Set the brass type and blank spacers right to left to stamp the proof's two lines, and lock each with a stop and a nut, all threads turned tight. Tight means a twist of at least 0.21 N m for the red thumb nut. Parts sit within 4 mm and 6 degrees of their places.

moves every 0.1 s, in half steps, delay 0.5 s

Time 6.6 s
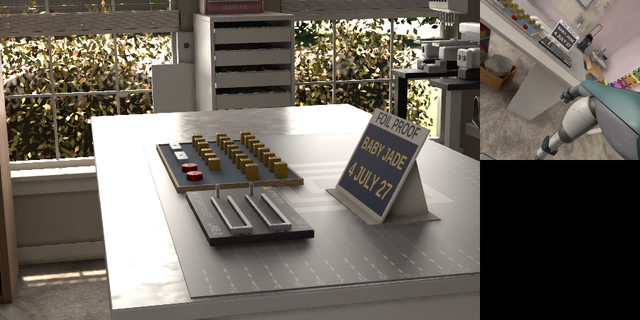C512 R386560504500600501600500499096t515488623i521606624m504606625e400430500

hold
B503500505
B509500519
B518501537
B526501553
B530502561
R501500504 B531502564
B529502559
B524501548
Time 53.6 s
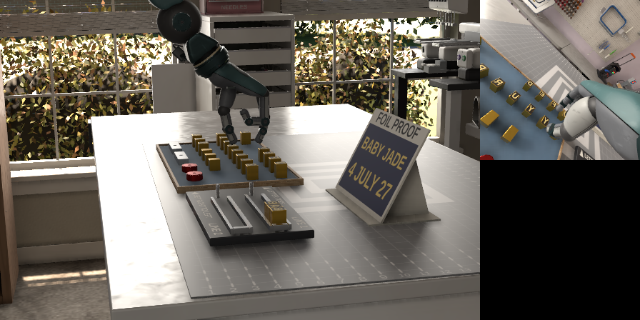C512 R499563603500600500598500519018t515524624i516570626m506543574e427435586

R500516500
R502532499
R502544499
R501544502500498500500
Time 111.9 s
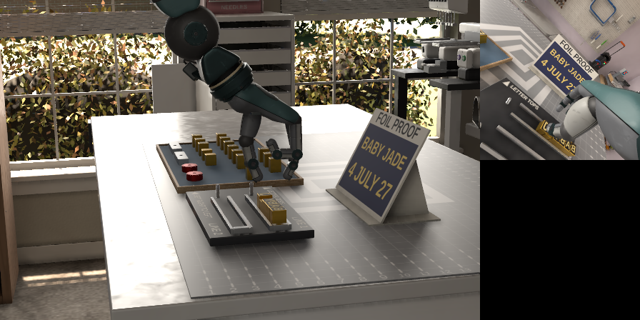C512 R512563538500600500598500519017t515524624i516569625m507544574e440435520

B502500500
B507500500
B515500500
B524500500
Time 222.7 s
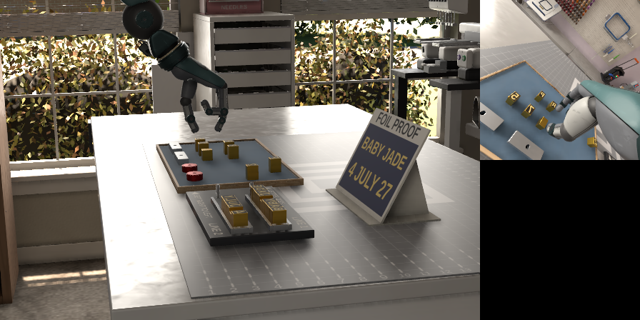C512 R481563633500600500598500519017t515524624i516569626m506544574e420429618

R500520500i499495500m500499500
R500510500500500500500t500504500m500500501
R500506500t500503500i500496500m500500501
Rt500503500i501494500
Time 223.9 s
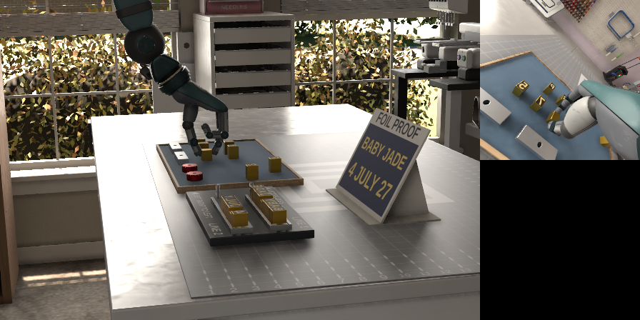C512 R480575633500600499598500520008t515529624i515561625m506544574e422440618

R493456499m500500497
R487446499
R471456497m500500497
R461476494
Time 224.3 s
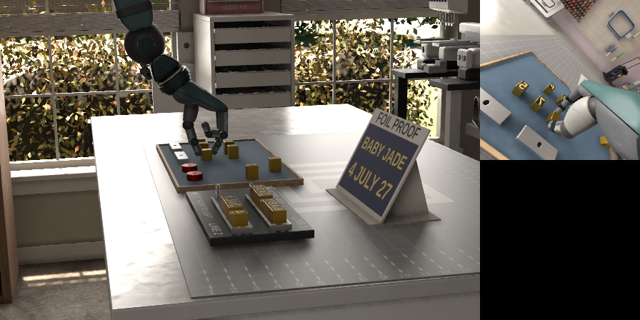C512 R480573633500600499598500520007t515530624i516560625m506544570e422439618

R472490494m500500497
hold
Rm500500497
hold
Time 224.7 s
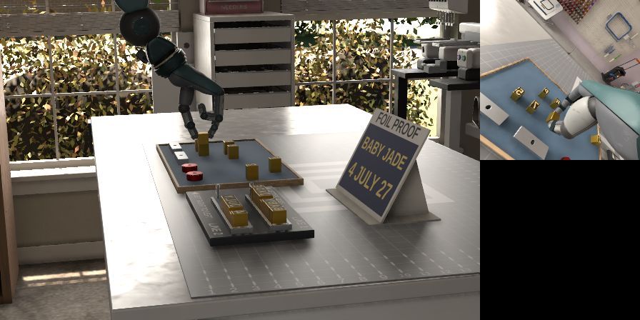C512 R477565633500600500598500520007t515530624i516560625m506544568e420429618

hold
B495500500
B486500500
B475500500
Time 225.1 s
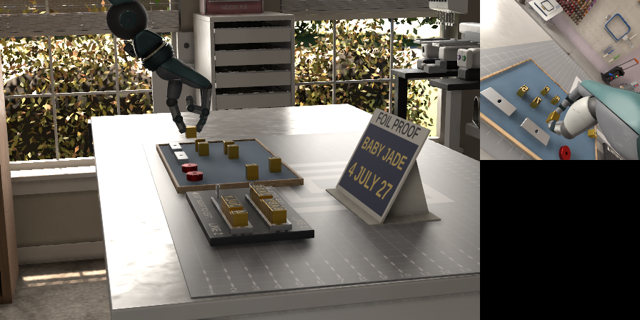C512 R474563632500600499598500520007t515530624i516560625m506544564e419427618

R500500496502502499500 B465500500
B456500500
B448500500
B442500501
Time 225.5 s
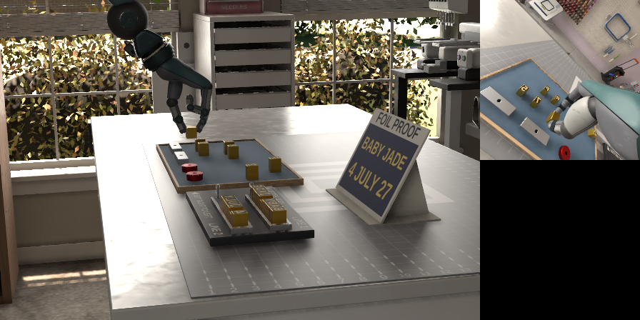C512 R474563629500600499598500520007t515530624i516560625m506544563e419427615

B437500501
B434500501
B432500500
B432500500
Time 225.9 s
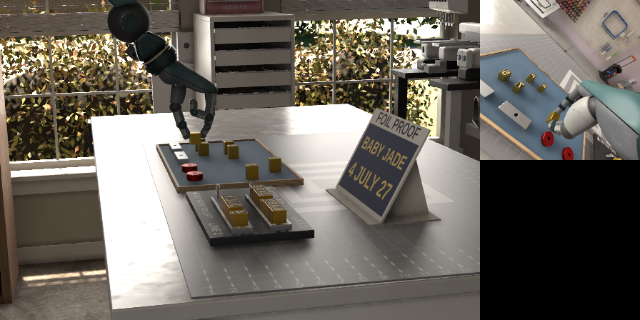C512 R478564609500600500598500519007t515530624i516560625m506544563e423427598

B433500500
B436500500
B440500500
B446500501
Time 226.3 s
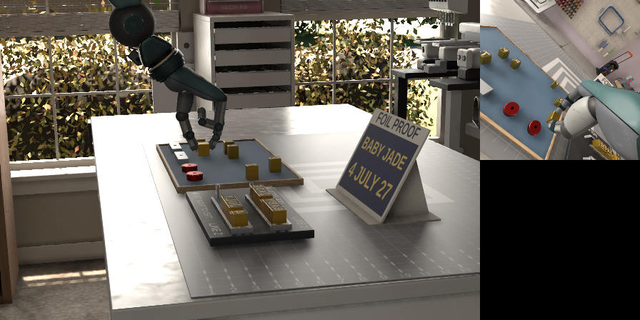C512 R483564581500600500598500519007t515530624i516560625m506544563e428427570

B453500501
B462500500
B471500500
B481500500
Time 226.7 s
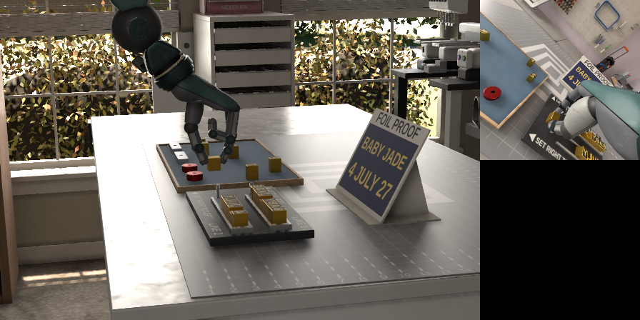C512 R488564557500600500598500519007t515530624i516560625m506544563e433427543

B491500500
hold
hold
hold
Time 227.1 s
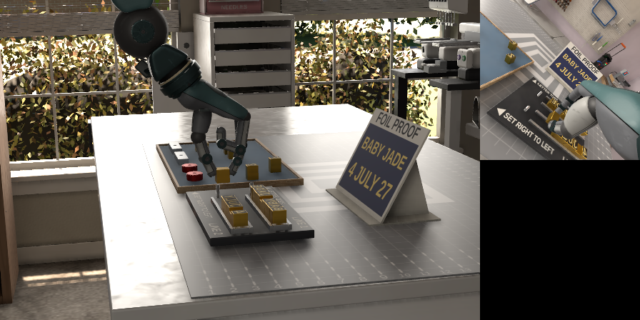C512 R491564541500600500598500519007t515530624i516560625m506544563e437427526

hold
R501508497
R503516497500502500500
R504530499
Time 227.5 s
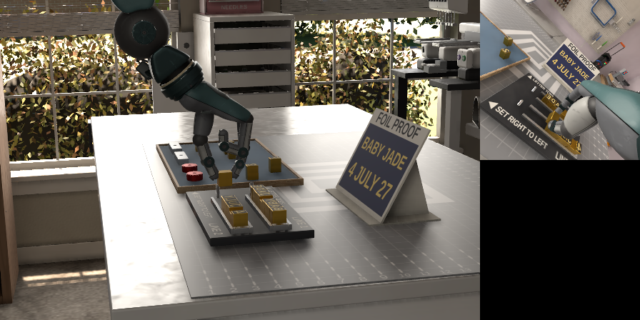C512 R491564539500600500598500519007t515530624i516560625m506544563e437427524

R502538499502502499500
R500532500
R499520498
R499512498500500500500
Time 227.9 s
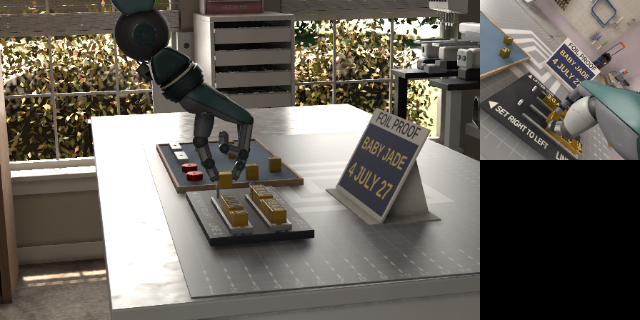C512 R492565538500600500598500519007t515530624i516560625m506544563e438429524

R500506496
R500504496
R501504497500500500500
hold
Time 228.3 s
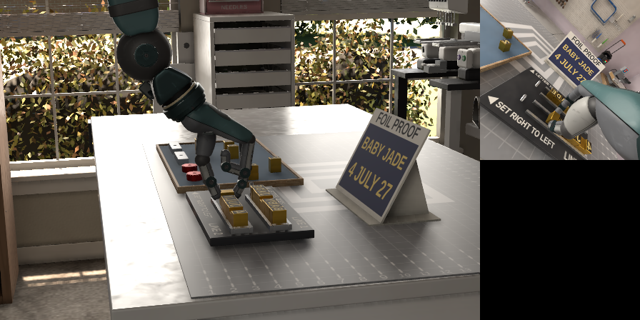C512 R492572538500600501598500518007t515530624i516560625m506544563e439435524

hold
Rt501510498i501491498m500501500
Rt500503499i500497499
Rt500499500i500501500m500499500
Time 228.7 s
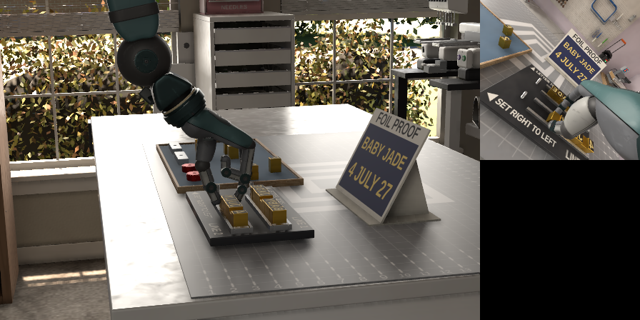C512 R492573537500600501598500518007t515530624i516560625m506544563e440436524

Rt500497500i500503500m500499500
Rt500495500i500505500
Rt500494500i500508500m500501504
Rt500497500m500500504
Rm500500509
Rm500499507
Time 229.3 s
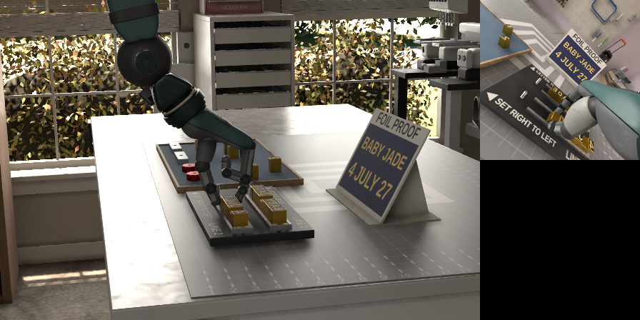C512 R492573537500600501598500518010t515528624i516562625m507544563e440436524

Rm500500506
R498494501
R498484501
R503472501
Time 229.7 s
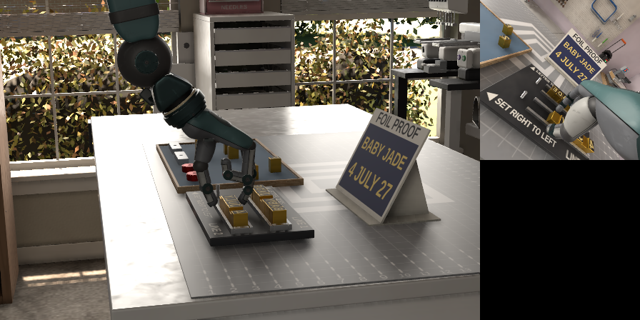C512 R492573537500600501598500518018t515524624i516569625m507544568e440436524

R512460504
R526454507
R555468513498498501500
R576486519
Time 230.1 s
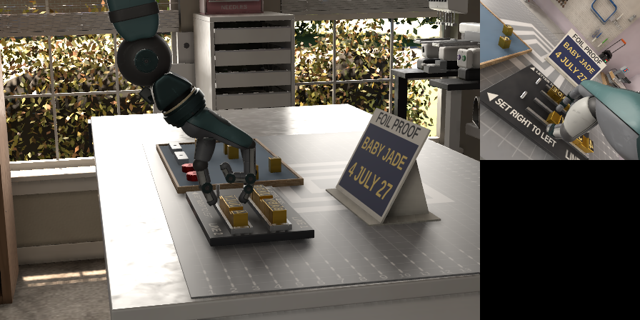C512 R492572538500600501598500518018t515524624i516570625m507543574e439435524

R575498520
R560498515
R533498508
hold
